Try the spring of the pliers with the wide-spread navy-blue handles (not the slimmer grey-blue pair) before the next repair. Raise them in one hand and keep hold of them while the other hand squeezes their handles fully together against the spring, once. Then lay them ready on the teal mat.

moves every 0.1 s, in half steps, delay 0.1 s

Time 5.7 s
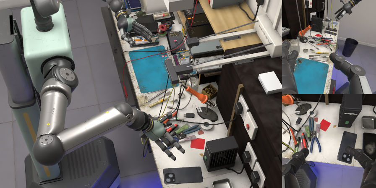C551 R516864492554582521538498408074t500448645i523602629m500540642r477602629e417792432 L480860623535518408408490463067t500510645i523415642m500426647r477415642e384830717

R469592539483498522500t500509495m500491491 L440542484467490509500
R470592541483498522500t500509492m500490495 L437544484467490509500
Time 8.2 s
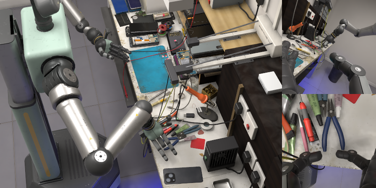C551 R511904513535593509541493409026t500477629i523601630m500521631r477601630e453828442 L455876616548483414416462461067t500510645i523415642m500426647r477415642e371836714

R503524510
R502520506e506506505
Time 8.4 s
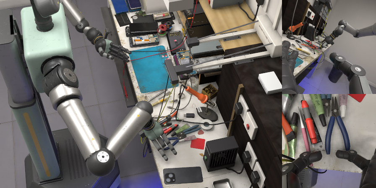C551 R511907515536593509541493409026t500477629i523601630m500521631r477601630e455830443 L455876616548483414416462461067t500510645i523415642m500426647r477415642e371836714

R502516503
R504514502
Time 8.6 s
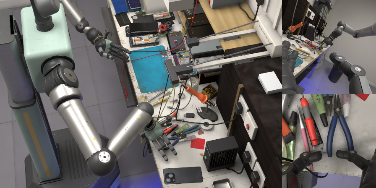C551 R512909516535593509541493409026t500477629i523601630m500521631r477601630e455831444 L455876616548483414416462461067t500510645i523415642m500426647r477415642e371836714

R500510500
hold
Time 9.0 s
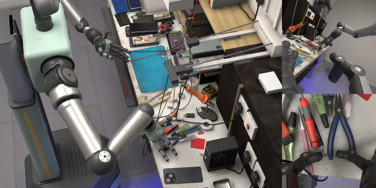C551 R512910517536593509541494409025t500478627i523601630m500521631r477602630e455831444 L455876616548483414416462461067t500510645i523415642m500426647r477415642e371836714

Rt500500502m500498500r500501499
R499504498t500503502m500495500
R500502497
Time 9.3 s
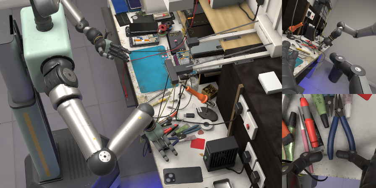C551 R512910517536593510541494409024t500478627i523601630m500521631r477602630e455831444 L455876616548483414416462461067t500510645i523415642m500426647r477415642e371836714

Rt500504501m500495500
R497502495m500495500
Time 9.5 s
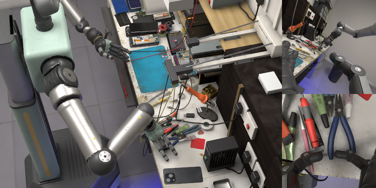C551 R512910517535593509541494409020t500480628i523601630m500517631r477601630e455831444 L455876616548483414416462461067t500510645i523415642m500426647r477415642e371836714

R486500490t500503501m500495500
R474498484t500503501m500495500
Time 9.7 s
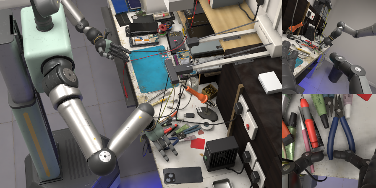C551 R512910517536593509541494409015t500481628i523601630m500515631r477601630e455831444 L455876616548483414416462461067t500510645i523415642m500426647r477415642e371836714

R469498480t500504500m500495500
R469498480500496500500t500504500m500495500
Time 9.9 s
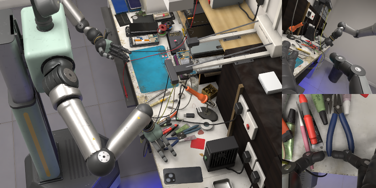C551 R510910515536593509540493409011t500483629i523601630m500512631r477601631e454830443 L456876616548483414416462461067t500510645i523415642m500426647r477415642e371836714

R475498479500492500500t500504500m500495500
R479498473500488500500t500504500m500495500
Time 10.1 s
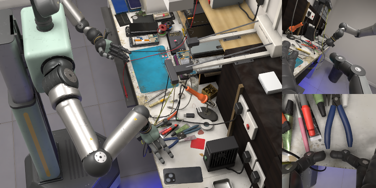C551 R507910513536593509541493409006t500485629i523601630m500509631r477601631e451827441 L455876616548483414416462461067t500510645i523415642m500426647r477415642e371836714

R482498471500486500500t500505500m500495500
R484498474500486500500t500505500m500495500
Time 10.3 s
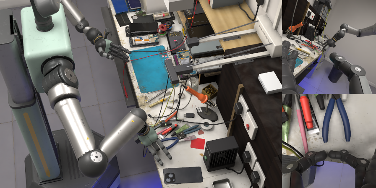C551 R505910510535593511545493411001t500487629i523601630m500506631r477601631e447823438 L455876616548483414416462461067t500510645i523415642m500426647r477415642e371836714

R491498484502490499500t500505500m500499500
Rt500501499m500499499
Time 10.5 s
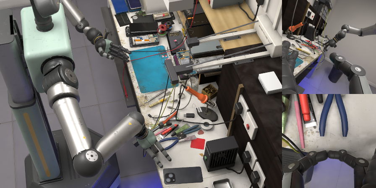C551 R503910507534593512550493414000t500489630i523601630m500504632r477601631e444819437 L455876616548483414416462461067t500510645i523415642m500426647r477415642e371836714

Rt500502498i500499500m500496497r500499500
Ri500498502m500496497r500498502
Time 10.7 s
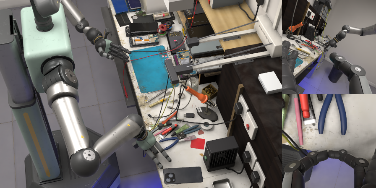C551 R503910507535593514552493415000t500490630i523601630m500505632r477601631e443817436 L455876616548483414416462461067t500510645i523415642m500426647r477415642e371836714

Ri500497502r500498502
Ri500499501r500498502
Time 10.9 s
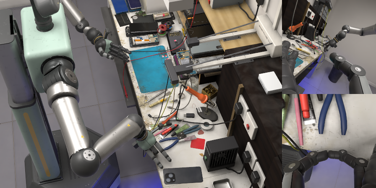C551 R503910507535593514551493415000t500490629i523598633m500504631r477599632e443817436 L455876616548483414416462461067t500510645i523415642m500426647r477415642e371836714

R497500502i500499501
Ri500497502
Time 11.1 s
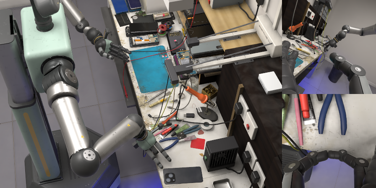C551 R503910507535593513551493415000t500490629i523597634m500504631r477599633e443817436 L455876616548483414416462461067t500510645i523415642m500426647r477415642e371836714

Ri500498501m500497498r500497502
Ri500499501r500497502
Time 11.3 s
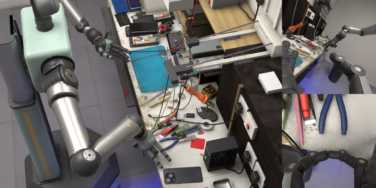C551 R503910507535593513551493415000t500490629i523596635m500504631r477599633e443817436 L455876616548483414416462461067t500510645i523415642m500426647r477415642e371836714

Ri500497502
Rr500496503
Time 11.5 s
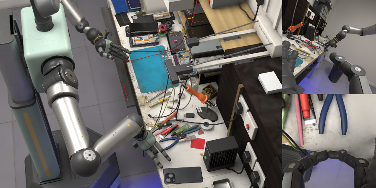C551 R503910507535593513551493415000t500490629i523596635m500504631r477598633e443817436 L455876616548483414416462461067t500510645i523415642m500426647r477415642e371836714

R505496504500504500500t500499499i500498501m500500499
R513492511500508500500t500494500i500505496m500508500r500500501
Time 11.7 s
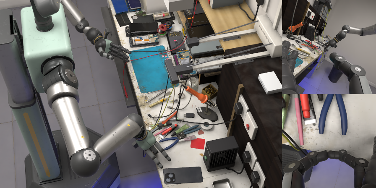C551 R503910507535593513551493415000t500490629i523593637m500504631r477598633e443817436 L455876616548483414416462461067t500510645i523415642m500426647r477415642e371836714

R522486517500512500500t500488501i500509493m500515500r500504496
R528482522500516500500t500488501i500509493m500515500r500506495
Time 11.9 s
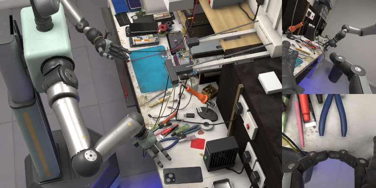C551 R504909508535593512549493413000t500489629i523594636m500506631r477597634e445819437 L455876616548483414416462461067t500510645i523415642m500426647r477415642e371836714

R526484526500514500500
R521492527500508500500t500496499
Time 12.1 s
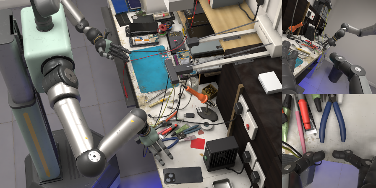C551 R507907510536593510544493411017t500481630i523600631m500516631r477599633e448823439 L455876616548483414416462461067t500510645i523415642m500426647r477415642e371836714

R516502523500504500500t500499499m500501500
R512508521
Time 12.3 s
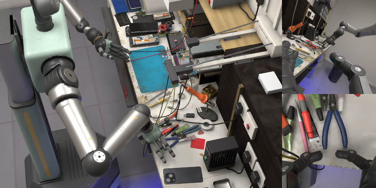C551 R510907513536593509541493409025t500478629i523602629m500520631r477602630e452827441 L455876616548483414416462461067t500510645i523415642m500426647r477415642e371836714

R506512513
R505514507
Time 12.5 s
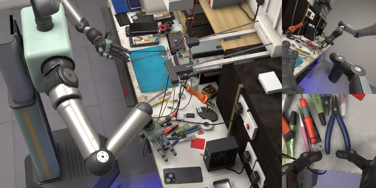C551 R511907515536593509540493409025t500478629i523603629m500521631r477603629e454830443 L455876616548483414416462461067t500510645i523415642m500426647r477415642e371836714

R502514503
R500510500
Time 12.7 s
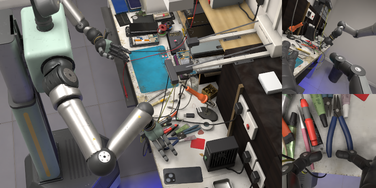C551 R512909516536593509540493409025t500478629i523603629m500521631r477603629e455831444 L455876616548483414416462461067t500510645i523415642m500426647r477415642e371836714

R500506500
Rt500500501
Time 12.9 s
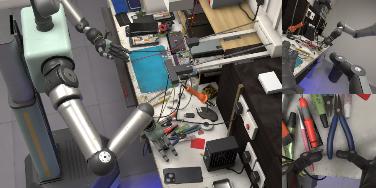C551 R512910516536593509540494409025t500478628i523603629m500521631r477603629e455832444 L455876616548483414416462461067t500510645i523415642m500426647r477415642e371836714

hold
hold
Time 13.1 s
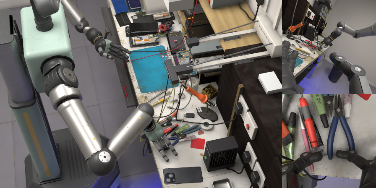C551 R512910517536593509540494409024t500478628i523603629m500521631r477603629e455832444 L455876616548483414416462461067t500510645i523415642m500426647r477415642e371836714

Rt500501502m500498500
Rt500504501m500495500
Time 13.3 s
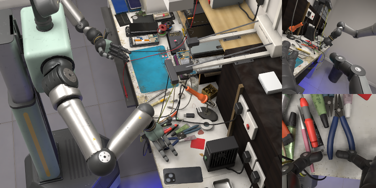C551 R512910517536593510541494409024t500479628i523603629m500521631r477603629e455832444 L455876616548483414416462461067t500510645i523415642m500426647r477415642e371836714

Rm500495500
Rt500504501m500495500
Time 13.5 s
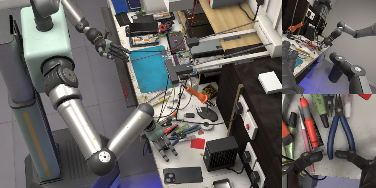C551 R512910517535593510541494409022t500479628i523603629m500519631r477603629e455832444 L455876616548483414416462461067t500510645i523415642m500426647r477415642e371836714

Rm500495500
Rt500503501m500495500
